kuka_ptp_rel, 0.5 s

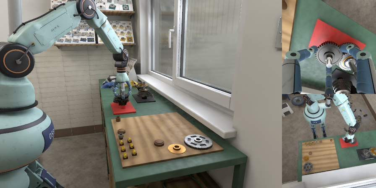R joints -39 44 87 -7 43 -42, 428 359 101, 0 0 -100, 8 100 0, 68, tips 0 -42 146, 37 21 146, -37 21 146. Torso joints 280. Base. Camera 257 -753 403, 25 93 -26, 97 -26 -2

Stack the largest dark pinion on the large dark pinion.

PTP_REL {A1 0.13, A2 1.43, A3 -0.30, A4 -0.11, A5 -1.11, A6 0.05}
GRIP(71.0)
SET_thumb({thumb_x 0.0, thumb_y -16.5, thumb_z 3.2})
SET_index({index_x 21.9, index_y 11.9, index_z 5.2})
SET_middle({middle_x -20.0, middle_y 10.7, middle_z 5.0})
